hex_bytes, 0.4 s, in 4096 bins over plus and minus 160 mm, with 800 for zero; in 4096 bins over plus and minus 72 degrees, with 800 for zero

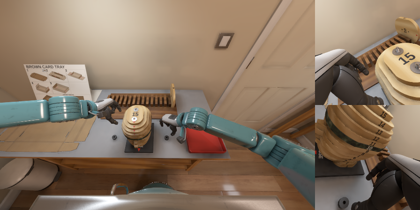R 52 516 278, -5 100 -2, -70 -3 71, 38, tips 15 10 124, 15 83 125, 7 44 74. L -192 416 296, 30 96 1, 0 1 -100, 38, tips 15 -10 124, 15 -83 126, 6 -43 74. Base. Head 0 49. Camera 621, 0 75 66, 100 0 0

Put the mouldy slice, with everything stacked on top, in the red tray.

85C8DB5597AB895A119B680080080080080080080080080080080080080080080098F800800800800800800800800800800800800800800
